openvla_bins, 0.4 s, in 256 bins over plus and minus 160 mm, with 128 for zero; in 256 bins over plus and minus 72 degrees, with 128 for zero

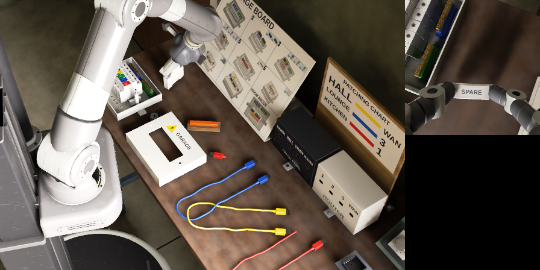R -89 -217 1994, -34 34 88, 62 -62 48, 40, tips 0 -33 175, 30 104 172, 0 29 177, -30 100 175. Camera 1521, 0 -62 -79

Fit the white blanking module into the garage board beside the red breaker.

101 105 72 127 134 135 41 128 128 128 128 125 130 128 128 128 128 128 128
